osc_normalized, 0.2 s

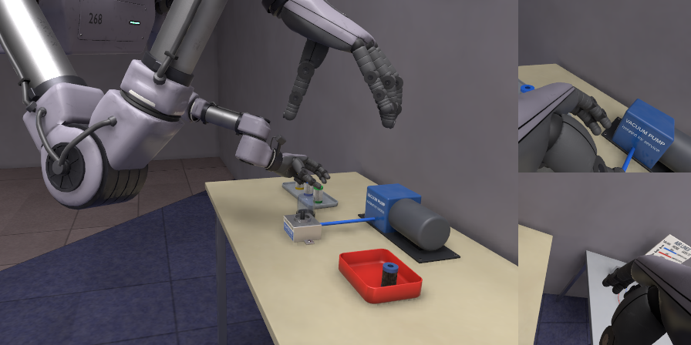R 505 -196 1279, 0 1 -100, 100 0 0, 96, tips 15 -12 123, 26 105 124, 5 106 125, -16 106 122, -40 102 103. L 414 444 991, 82 -13 -56, -18 -98 -4, 50, tips 15 -14 124, 23 -79 125, 5 -79 125, -11 -40 66, -27 -38 59. Base. Camera 548 -719 1354, -25 93 -28, 96 27 1

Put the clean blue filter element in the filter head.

[0.000, 0.000, 0.000, 0.000, 0.000, 0.000, -1.00, 0.000, 0.000, 0.000, 0.000, 0.000, 0.000, 0.000, 0.000, 0.000, 0.000, 0.000, 0.000, 0.000, 0.000, 0.000, -0.147, 0.256, -0.002, 0.055, 0.054, 0.055, -0.04, 0.000, 0.000, 0.000, 0.000, 0.000, 0.000, 0.000, 0.000, 0.000, 0.000, 0.000, 0.000, 0.000, 0.000, 0.000, 0.000, 0.000, 0.000]
